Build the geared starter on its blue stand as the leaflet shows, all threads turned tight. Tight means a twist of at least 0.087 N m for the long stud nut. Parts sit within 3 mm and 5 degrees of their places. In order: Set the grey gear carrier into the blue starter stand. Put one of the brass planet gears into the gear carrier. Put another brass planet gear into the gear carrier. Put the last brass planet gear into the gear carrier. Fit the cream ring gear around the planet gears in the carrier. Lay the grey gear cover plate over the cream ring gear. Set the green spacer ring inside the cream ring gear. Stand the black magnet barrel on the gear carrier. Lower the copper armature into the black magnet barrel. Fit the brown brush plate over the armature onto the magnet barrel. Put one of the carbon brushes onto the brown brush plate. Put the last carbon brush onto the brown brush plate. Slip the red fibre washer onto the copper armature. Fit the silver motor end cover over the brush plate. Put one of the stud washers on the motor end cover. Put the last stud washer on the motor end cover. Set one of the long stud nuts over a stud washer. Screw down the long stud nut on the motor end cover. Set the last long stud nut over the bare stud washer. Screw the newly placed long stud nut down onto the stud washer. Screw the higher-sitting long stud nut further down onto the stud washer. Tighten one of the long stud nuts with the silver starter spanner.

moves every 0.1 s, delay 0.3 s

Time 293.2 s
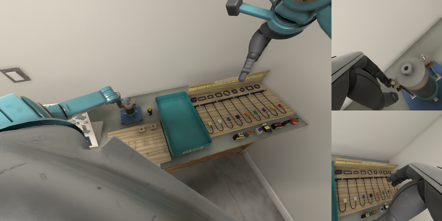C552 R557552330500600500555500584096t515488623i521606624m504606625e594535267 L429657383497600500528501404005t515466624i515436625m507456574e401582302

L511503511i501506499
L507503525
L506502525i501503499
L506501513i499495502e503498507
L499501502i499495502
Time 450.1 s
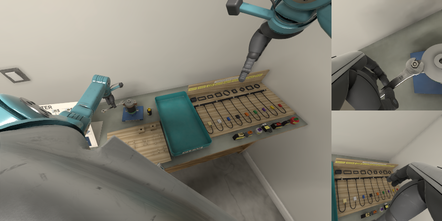C552 R557552330500600500555500584096t515488623i521606624m504606625e594535266 L418660380521592467563461432001t519466606i519443608m507455563e421595307

L499500503500503500500
L499500503500503500500
L500500503500503500500
L500500502500503500500
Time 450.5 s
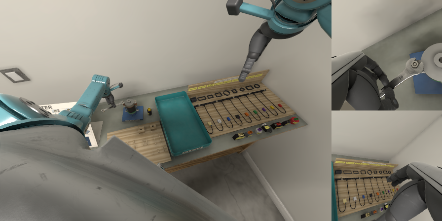C552 R557552330500600500555500584096t515488623i521606624m504606625e594535266 L417661381520592466560461430001t519466606i519443608m507455563e421595308

L500499503500503500500
L499500503500504500500
L499500503500504500500
L500500503500503500500
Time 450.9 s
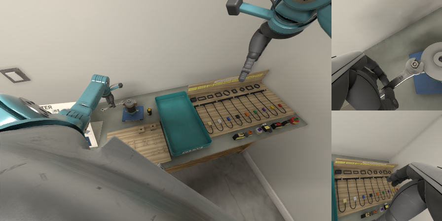C552 R557552330500600500555500584096t515488623i521606624m504606625e594535266 L417661381519592465557461428001t519466606i519443608m507455563e421594308

L500499502500503500500
L500500502500503500500
L500500503500503500500
L500500503500503500500
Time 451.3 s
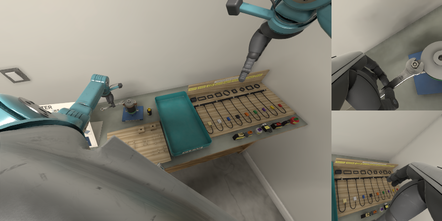C552 R557552330500600500555500584096t515488623i521606624m504606625e594535266 L416661382517592464554461425001t519466606i519443608m507455563e421594309

L500499503500503500500
L500500503500503500500
L500500503500503500500
L500500503500503500500
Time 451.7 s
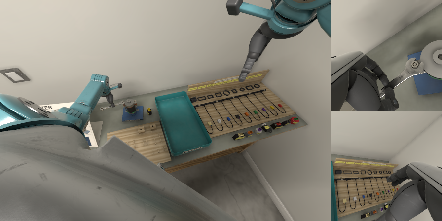C552 R557552330500600500555500584096t515488623i521606624m504606625e594535266 L416661383515592464550461423001t519466606i519443608m507455563e421593309

L500500503500504500500
L500500503500504500500
L500499503500503500500
L500499503500503500500
